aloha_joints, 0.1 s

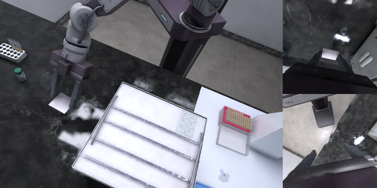R joints -33 26 75 0 79 33, 405 34 1147, 0 0 -100, 0 100 0, 110. L joints 10 59 61 -27 36 49, 654 357 977, 39 33 -86, -64 76 0, 61. Torso joints 716. Camera 633 707 1511, -36 -45 -82, -90 39 18
[0.167, 1.035, 1.059, -0.463, 0.623, 0.853, 0.55, -0.572, 0.455, 1.308, -0.001, 1.380, 0.572, 1.00, 0.716]

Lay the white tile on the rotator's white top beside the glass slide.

[0.200, 0.883, 1.165, -0.418, 0.660, 0.790, 0.46, -0.573, 0.454, 1.308, -0.001, 1.379, 0.572, 1.00, 0.716]
